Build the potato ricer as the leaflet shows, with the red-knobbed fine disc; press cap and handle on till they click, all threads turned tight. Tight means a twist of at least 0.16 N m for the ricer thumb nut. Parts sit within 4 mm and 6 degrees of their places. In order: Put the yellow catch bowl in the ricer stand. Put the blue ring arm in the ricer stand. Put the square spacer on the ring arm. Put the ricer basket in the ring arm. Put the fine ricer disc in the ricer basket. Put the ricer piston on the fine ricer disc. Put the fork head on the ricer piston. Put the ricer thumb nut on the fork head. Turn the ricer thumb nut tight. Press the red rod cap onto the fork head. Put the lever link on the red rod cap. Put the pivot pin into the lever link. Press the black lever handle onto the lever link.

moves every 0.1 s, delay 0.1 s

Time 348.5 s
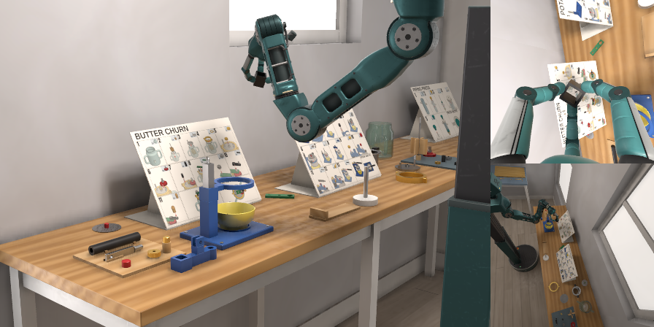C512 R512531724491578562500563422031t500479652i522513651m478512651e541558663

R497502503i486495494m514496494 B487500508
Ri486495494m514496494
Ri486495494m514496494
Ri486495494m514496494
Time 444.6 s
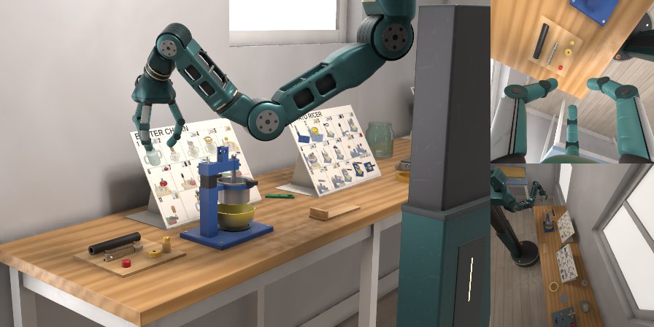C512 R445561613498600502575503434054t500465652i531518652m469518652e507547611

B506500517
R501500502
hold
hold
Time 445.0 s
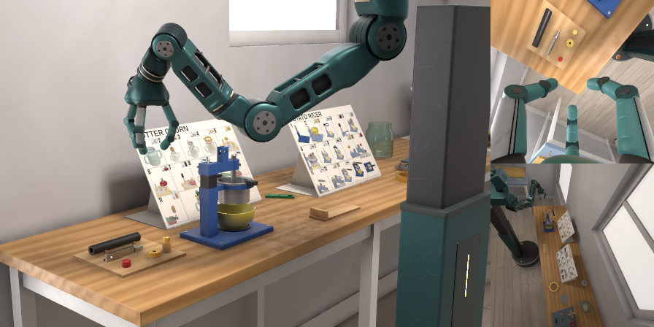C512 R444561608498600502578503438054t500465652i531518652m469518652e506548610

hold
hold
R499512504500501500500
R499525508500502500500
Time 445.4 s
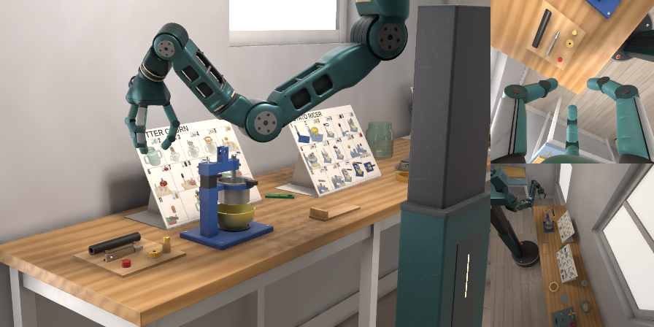C512 R444561608498600502578503437054t500465652i531518652m469518652e507549610

R500536511499502500500
R499542513499503500500
R499547514499503499500
R499549515500503499500
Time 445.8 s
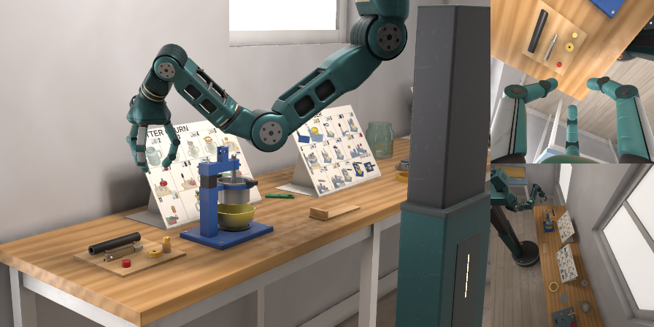C512 R443577613499600502576502435054t500465652i531518652m469518652e512557615

R499549515500503500500
R499548514499504500500
R499548514499504500500
R499547514500503500500
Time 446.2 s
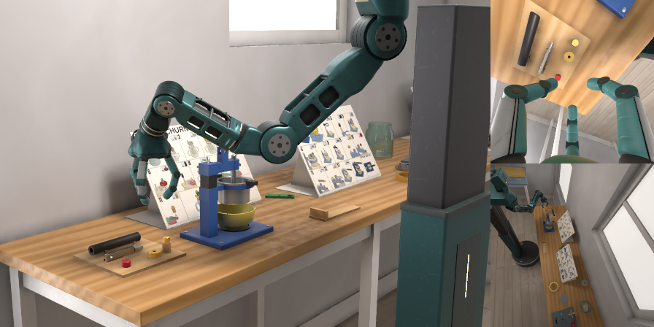C512 R443598619500600501572500431054t500465652i531518652m469518652e517563619

R499545514500503500500
R499542513499503500500
R499534510499502501500
R500524508500502501500
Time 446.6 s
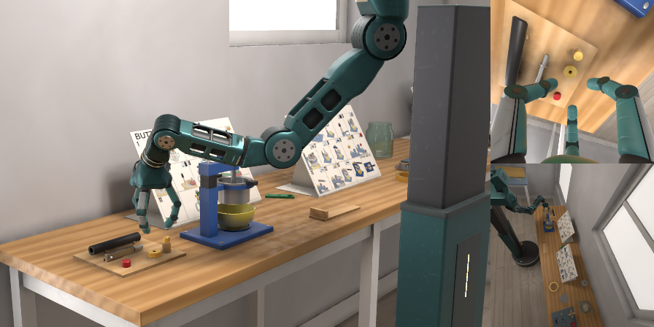C512 R442616624501600500569499428054t500465652i531518652m469518652e519566622

R500512504
R500504501
hold
hold
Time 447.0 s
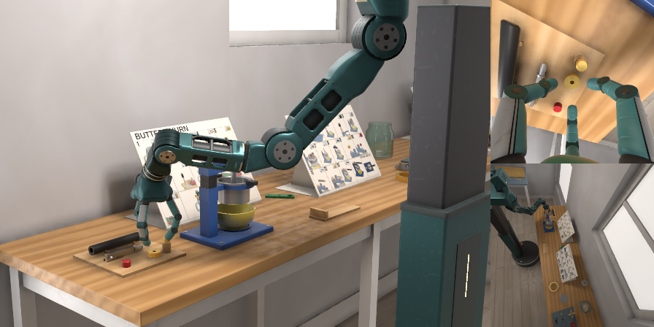C512 R442621626500600500568500427054t500465652i531518652m469518652e520566623

R500510500
R500520501
R500523501500499500500
R499520501
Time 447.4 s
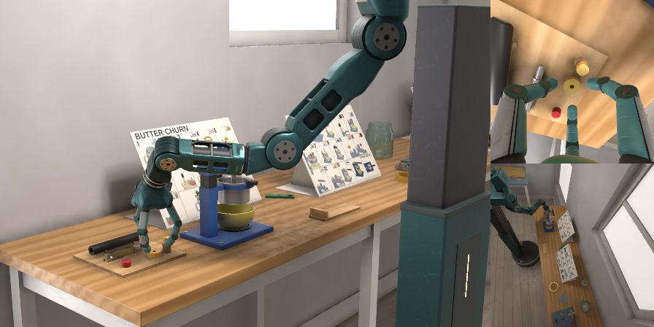C512 R442628626500600500569500427054t500465652i531518652m469518652e520566623

R500512500
R500504500
hold
Rt500502500i498499500m502499500
Rt500504500i496498500m504498500
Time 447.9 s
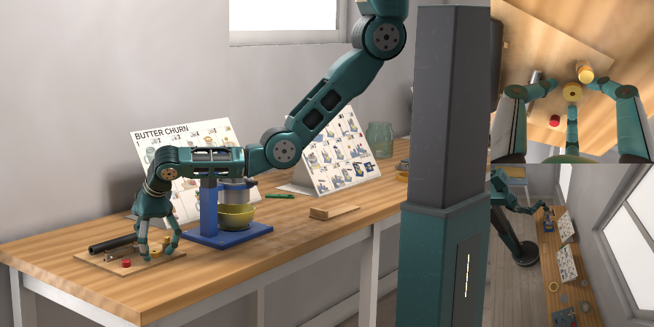C512 R442631626500600500569500427054t500465652i531518652m469518652e519566623

Rt500504500
Rt500504500i496498500m504498500
Rt500504500i497498500m504498500
Rt500504500i497498500m504498500
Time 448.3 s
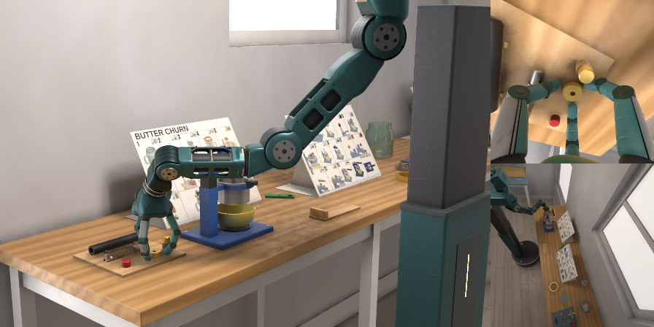C512 R442631626500600500569500427043t500470652i526515652m474515652e519566623

Rt500504500i497498500m504498500
Rt500504500i497498500m504498500
Rt500504500i497498500m504498500
Rt500504500i497498500m504498500
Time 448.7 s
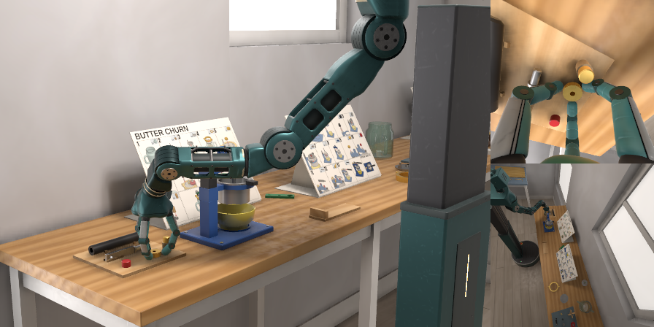C512 R442631626500600500569500427034t500475652i523513652m478512652e519566623

Rt500504500i497498500m504498500
Rt500504500i497498500m504498500
Rt500499500i501500500m504498500
Rt500503498i496498498m504497498
Rt500510496i488493495m512493494
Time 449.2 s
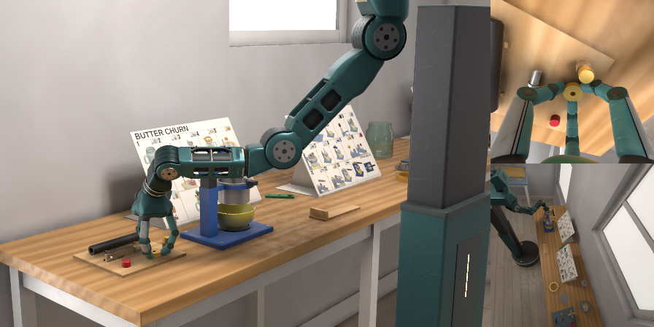C512 R442631626500600500569500427029t500477653i521512652m482511653e519566623

Rt500513495i485491493m514492492
R500499500
R500491500i487492494
R500483500
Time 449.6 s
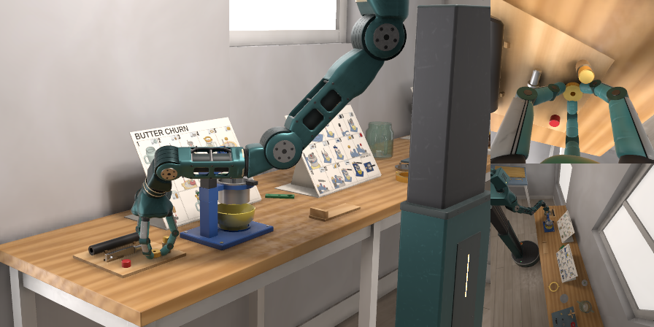C512 R442630626500600500569500427026t500479652i520511652m483510652e519566623

R500478500
R500477500i486491493
R500479500t500513494i484490491m516491491
R500484500t500515493i482489490m517490490
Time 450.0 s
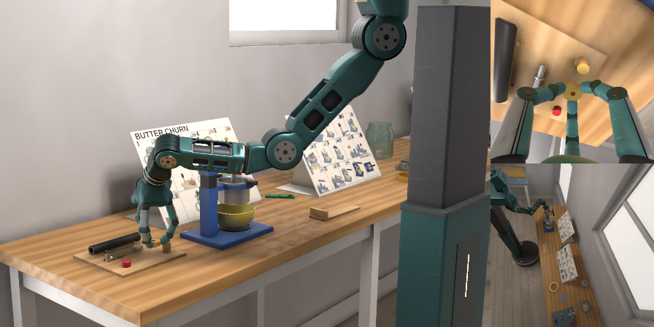C512 R442621626500600500569500427026t500479652i520511652m483510652e520566623

R500491500i481489490m518489489
hold
hold
hold
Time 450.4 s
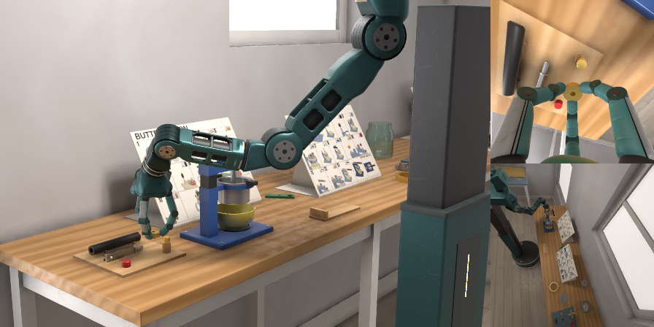C512 R442618626500600500569500427025t500479652i520511651m483510652e519566623

B496500500
B485500499
B470500498
B456500497
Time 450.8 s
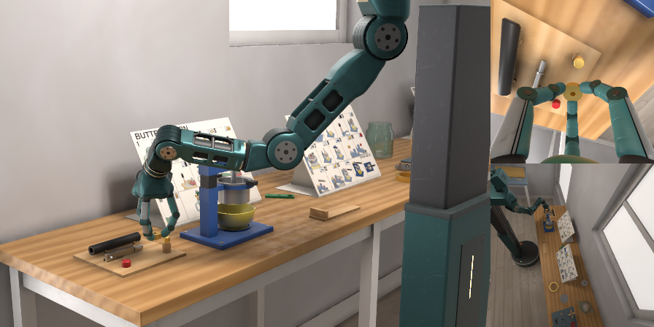C512 R445619623500600499569499427025t500479652i520511651m483510652e524566619

B447500497
R504497497 B441500496
B442500496
B447500496
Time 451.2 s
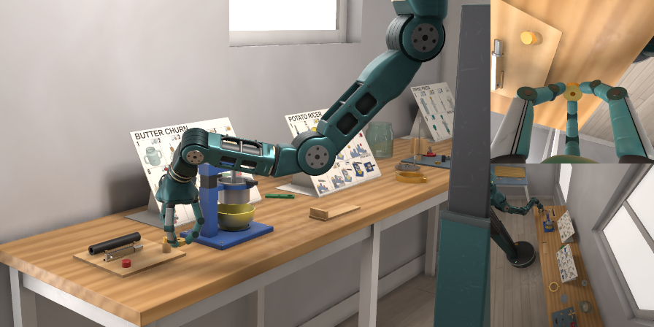C512 R464618607500600500568500427025t500479652i520511651m483510652e541566603

B458500498
Ri482488490 B472500498
Ri482488490
Ri482488490
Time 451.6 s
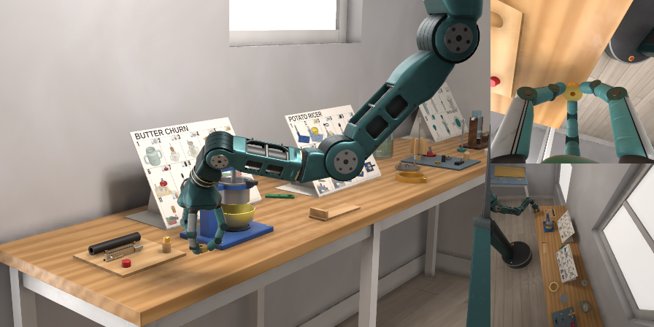C512 R473618598499600500568501426025t500479652i520511651m483510652e550566594

Ri482488490
Ri482488490
Ri482488490
Ri482488490m518489490
